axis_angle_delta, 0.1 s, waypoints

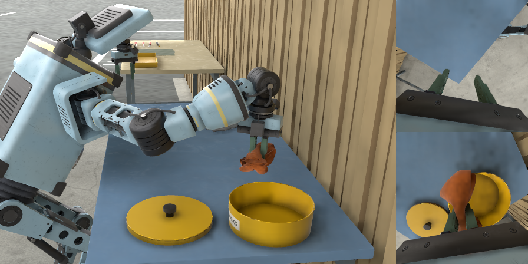R 354 -713 164, -1 0 -100, 59 -81 -1, 15. L 467 329 165, 0 0 -100, -100 8 0, 59. Base. Camera -413 -1537 642, 54 77 -34, 82 -57 1

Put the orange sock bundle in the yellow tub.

right position: -0.6 -5.5 0.3; rotation: 0.10 -0.73 0.68 1.0; gripper: 0.7
left position: 0.0 0.0 0.0; rotation: 0.32 -0.94 0.14 0.5
base: 0.0 0.0 0.0
